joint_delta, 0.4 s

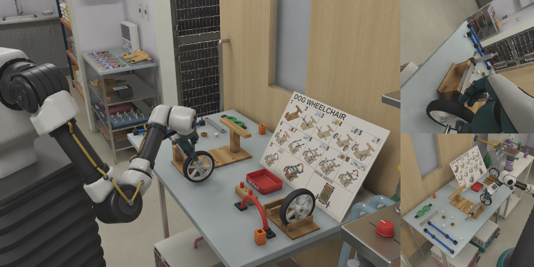R joints 4 25 121 41 -79 -48, 458 -269 119, 33 -19 -93, 55 84 2, 32, tips 15 23 124, 24 70 125, 7 69 125, -10 41 60, -22 40 54. Torso joints 436. Base. Camera -473 -964 734, 74 52 -42, 56 -83 -5

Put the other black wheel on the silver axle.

R511519542512465539498t500502500i500499500m500500500r500500505l500499504 B500500500
